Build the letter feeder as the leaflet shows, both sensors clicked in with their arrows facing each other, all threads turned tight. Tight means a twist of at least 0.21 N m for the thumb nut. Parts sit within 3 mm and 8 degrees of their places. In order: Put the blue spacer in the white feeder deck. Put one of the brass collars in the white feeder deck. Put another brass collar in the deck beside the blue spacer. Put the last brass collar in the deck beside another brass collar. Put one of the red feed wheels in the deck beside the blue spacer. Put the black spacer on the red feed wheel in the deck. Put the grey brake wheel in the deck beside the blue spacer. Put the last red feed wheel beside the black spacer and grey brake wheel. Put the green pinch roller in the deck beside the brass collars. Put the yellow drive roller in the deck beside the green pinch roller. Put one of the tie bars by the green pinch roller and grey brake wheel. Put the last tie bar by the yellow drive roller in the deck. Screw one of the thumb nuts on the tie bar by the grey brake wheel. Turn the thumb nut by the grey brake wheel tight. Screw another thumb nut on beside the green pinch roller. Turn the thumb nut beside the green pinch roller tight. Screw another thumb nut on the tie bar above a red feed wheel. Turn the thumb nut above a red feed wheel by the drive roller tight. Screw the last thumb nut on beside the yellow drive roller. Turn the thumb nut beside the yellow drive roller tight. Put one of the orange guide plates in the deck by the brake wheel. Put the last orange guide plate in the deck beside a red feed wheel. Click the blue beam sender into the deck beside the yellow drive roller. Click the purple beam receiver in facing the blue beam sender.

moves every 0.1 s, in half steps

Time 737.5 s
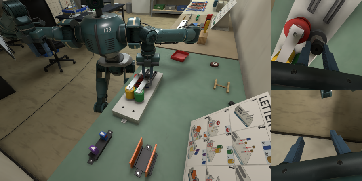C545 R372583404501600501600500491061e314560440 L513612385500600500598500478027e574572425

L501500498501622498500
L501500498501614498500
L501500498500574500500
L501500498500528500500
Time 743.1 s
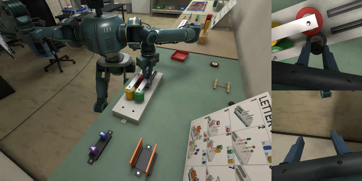C545 R372583404501600501600500491061e314560440 L512612385500600502585499552027e574571424

L501500498498534499500
L500500500500522500500
hold
L500500500500504500500
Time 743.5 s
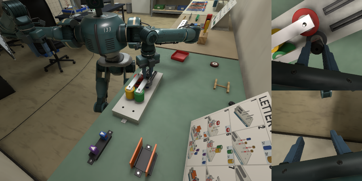C545 R372583404501600501600500491061e314560440 L512612385500600501591499541027e574571424

hold
hold
L500500500500534500500
L500500500500562500500
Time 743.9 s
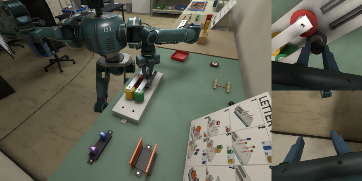C545 R372583404501600501600500491061e314560440 L513612385500600501597500526027e574571424

L500500500500548500500
hold
L499500502501504498500
hold
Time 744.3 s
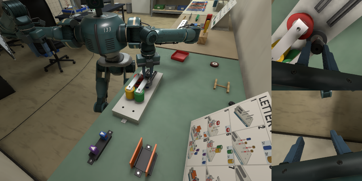C545 R372583404500600501600500491061e314560440 L512612385500600501599499513026e574572424

hold
L500500500500502500511
hold
hold
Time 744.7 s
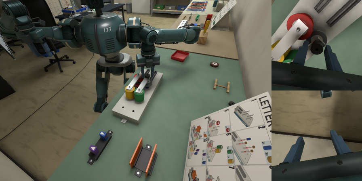C545 R372583404501600501600500491061e314560440 L512612385500600501599500512037e574572424

hold
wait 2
L500500500500500500463
hold
hold
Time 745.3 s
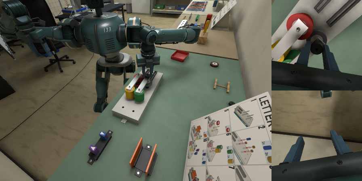C545 R372583404501600501600500491061e314560440 L512612385500600501599499512027e574572424

hold
hold
hold
L500500500500514500500
L500500500500540500500
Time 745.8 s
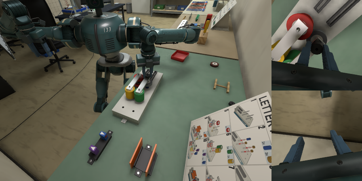C545 R372583404501600501600500491061e314560440 L512612385500600501600500509026e574572424

L500500500500562500500
L500500500500570500500
L500500500500498500500
hold
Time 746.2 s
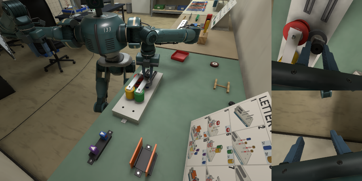C545 R372583404501600501600500491061e314560440 L512612385500600501598500481026e574572424

hold
hold
L500500500500496500500
hold
L500500500500508500500
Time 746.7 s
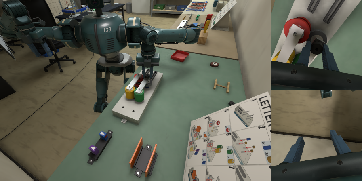C545 R372583404501600501600500491061e314560440 L512612385500600501599500488026e574572424

L500500500500522500500
L500500500500526500500
hold
hold
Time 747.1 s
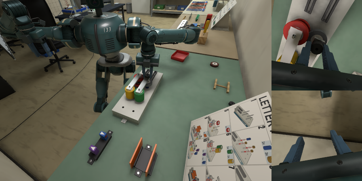C545 R372583404501600501600500491061e314560440 L512612385500600501597500477026e574572424

L500500500500504500511
hold
hold
hold
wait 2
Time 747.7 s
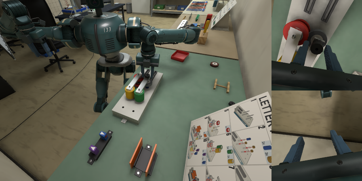C545 R372583404501600501600500491061e314560440 L512612385500600501597500476037e574572424

L500474500500500500507
L507450498500498500500
L537448489498486499500
L572464480496472499500
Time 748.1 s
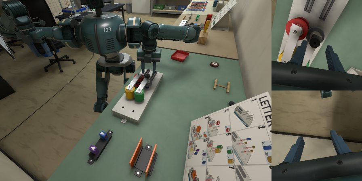C545 R372583404501600501600499491061e314560440 L515604384500600500598500480044e574571425

L597488474494464500500
L607508471494462500500
L610524469494462500500
L608528469494462498500
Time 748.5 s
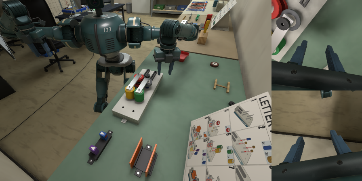C545 R372583404501600501600499491061e314560440 L537604378500600496600500506044e578574438

L610530467494462498500
L608530467494464498500
L610530467492462497500
L610530469493462496500
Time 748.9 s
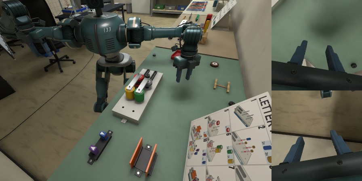C545 R372583404501600501600499491061e314560440 L557610372502600493596500530044e579575445

L610530469493462496500e503506503
L610530467493462496500e502506494
L610530467495462496500
L610530467495462496500
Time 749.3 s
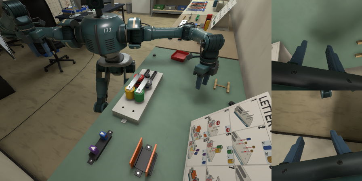C545 R372583404501600501600499491061e315560440 L583617365507599490582499558044e579576444

L610532467496462494500
L610532467494462494500
L610532467494462494500
L606530468496462494500e488498441
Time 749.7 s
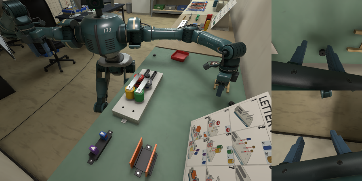C545 R372583404501600500600500491061e315560440 L606623359513599490563499578044e578576436

L589524473496468492500e486494441
Re501494503 L573520478497474495500e485494444
L552516484497482495500
L534508486497488497500
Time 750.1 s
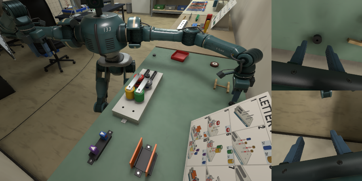C545 R372583404501600501600500491061e314559441 L622627355518598492546499589044e575575425

L515504492
L506502496
L501500498501500498500
hold
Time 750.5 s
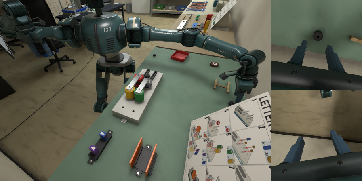C545 R372583404501600501600500491061e314559441 L624628354519598492544499590044e574575422

hold
L500520500
L500540500
L499552502
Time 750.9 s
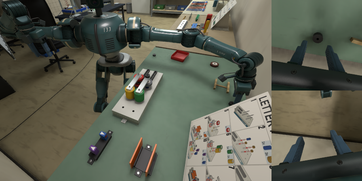C545 R372583404501600501600499491061e314559441 L624631354519598492544499590044e574576422

L498550499
L498534499
L500518500
L500508500
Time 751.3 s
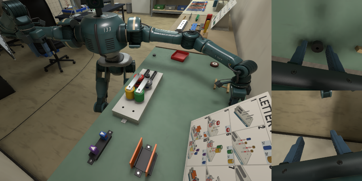C545 R372583404501600501600500491061e314559441 L624640354519598492544499590044e574578422

hold
hold
hold
L500500500498500499460
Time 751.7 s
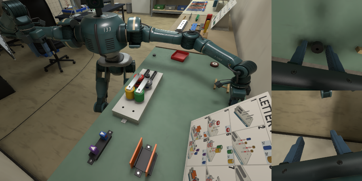C545 R372583404501600501600500491061e314559441 L624640354519598492544499590043e573578422

L499500502498500499460
L501500503500500500461
hold
hold
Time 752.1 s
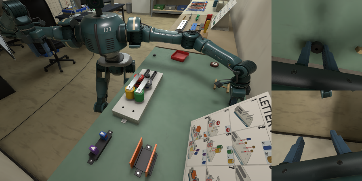C545 R372583404501600501600500491061e314559441 L624640354519598491544499590026e574578423

hold
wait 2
L497476501500496500500
L489452502500488500500
L458442505500468500500
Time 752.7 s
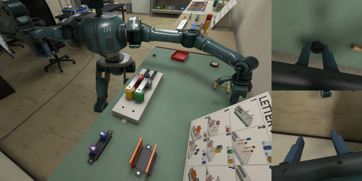C545 R372583404501600501600500491061e314559441 L623635355520598492541499591026e574577424

L424446506500448500500
L404454510500436500500
L395464511499432502500
L391474510501434503500
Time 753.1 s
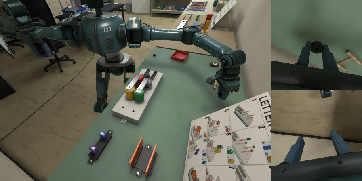C545 R372583404500600501600500491061e314559441 L602625357522598501494500600026e576575429

L389476509501434503500
L387476509501434503500
L387478510499434502500
L387478509499434502500
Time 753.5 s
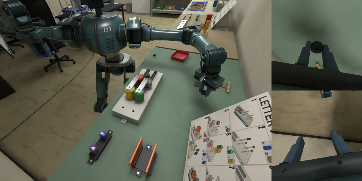C545 R372583404500600501600500491061e314559441 L582620358519598509454500589026e575575428

L387478509502434501500
Re499500502 L386478508501434503500e488488466
L387480509501436503500
L387478509501434503500
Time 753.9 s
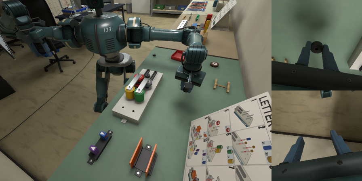C545 R372583404501600500600500491061e314559441 L556615360512598518415501553026e573573422

L385478510501434503500
L386478508501434503500
L386478508500434500500
L384478505500434500500
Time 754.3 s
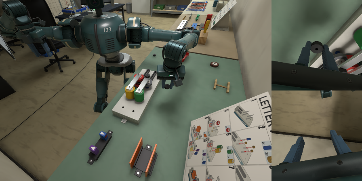C545 R372583404500600501600500491061e314559441 L532610362503598521400501508026e570572414

L386478506499434502500
L386476506501434503500e475482462
L391478505501436503500
L406480504499446502500
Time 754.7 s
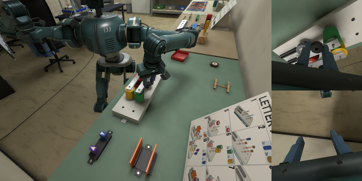C545 R372583404501600501600500491061e314559441 L509606363493598520407501463026e564569406

L425486502499456502500
L447490501499468502500
L466494501502480501500
L483496501500490500500
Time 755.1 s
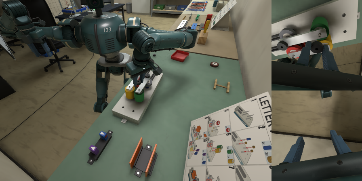C545 R372583404501600501600500491061e314559441 L499604363489598518417501445026e561567401

hold
hold
hold
L508512490502500501500
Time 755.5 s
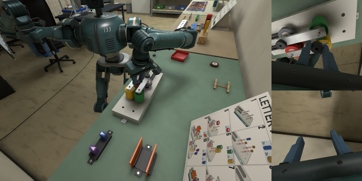C545 R372583404501600501600500491061e314559441 L499604363489598518417500444026e561567401

L513522481
L510522484
L502516494
L500510500
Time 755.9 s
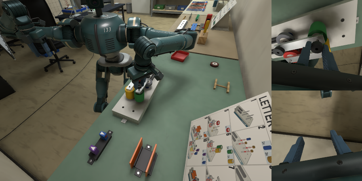C545 R372583404501600501600499491061e314559441 L500608361489598518417501444026e560569401

L500506500
L500506500
L500506500
L500506500
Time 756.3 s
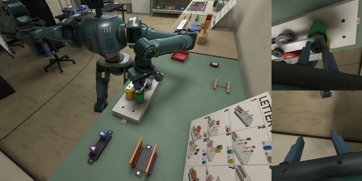C545 R372583404501600501600500491061e314559441 L500609361489598518417501444026e561569401

L500504500
L500504500
hold
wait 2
L500502500
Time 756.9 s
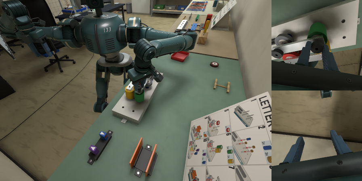C545 R372583404501600501600500491061e314559441 L500610361489598518417501444026e561570401

L500504500
L500504500
L500504500
hold
hold
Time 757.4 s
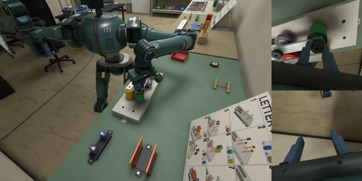C545 R372583404501600501600500491061e314559441 L500610361489598518417501444026e561570401

L500502500500500500510
L500500500498500499508
L501500498489500494500
L501500498481500487500
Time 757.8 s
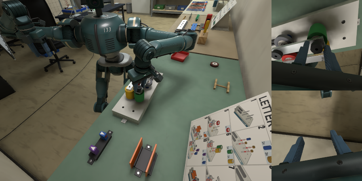C545 R372583404501600501600500491061e314559441 L500610360489598517417501444034e561570401

L501502498476500483500
L503502499478494484500
L503500499487462489500
L500500500495426496500
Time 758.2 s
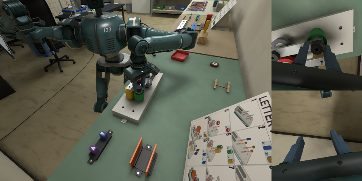C545 R372583404501600501600500491061e314559441 L501611360500600501423501436034e561568402

L500500500498408499500e501492503
Re499506496 L500500500500404500500
L500500500499404502500
L500502500499410502500
